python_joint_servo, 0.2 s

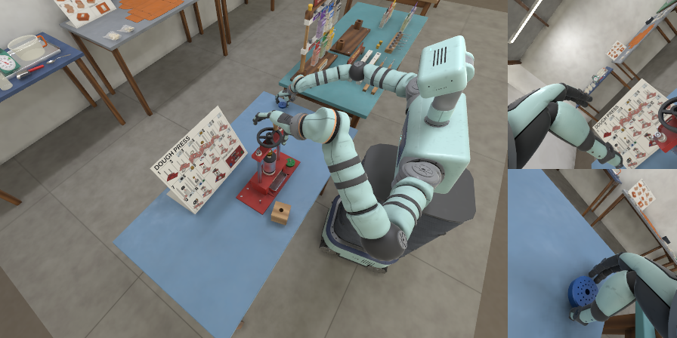R joints 77 51 -77 55 75 -49 60, 713 -337 17, 0 0 -100, 98 -21 0, 54, tips 13 6 105, 18 73 105, 3 71 105. L joints 102 96 -47 103 112 -79 51, 547 313 500, 40 -9 -91, -89 19 -41, 81, tips 13 10 103, 18 -89 104, 3 -89 105. Torso joints 176. Base. Camera 383 758 1019, 25 -49 -83, -92 -39 -5
right.servo_j([1.345, 0.892, -1.350, 0.951, 1.306, -0.847, 1.054])
right.gripper.move(0.054)
right.move_thumb(0.013, 0.006, 0.105)
right.move_index(0.018, 0.073, 0.105)
right.move_middle(0.003, 0.071, 0.105)
left.servo_j([1.774, 1.667, -0.816, 1.797, 1.952, -1.379, 0.883])
left.gripper.move(0.081)
left.move_thumb(0.013, 0.010, 0.103)
left.move_index(0.018, -0.089, 0.104)
left.move_middle(0.003, -0.089, 0.105)
torso.move(0.176)
base.move(0.000, 0.000, 0.000)

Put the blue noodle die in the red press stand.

right.servo_j([1.342, 0.890, -1.351, 0.949, 1.300, -0.842, 1.056])
right.gripper.move(0.046)
right.move_thumb(0.013, 0.010, 0.105)
right.move_index(0.018, 0.068, 0.105)
right.move_middle(0.003, 0.066, 0.105)
left.move_index(0.018, -0.089, 0.105)
left.move_middle(0.004, -0.089, 0.105)
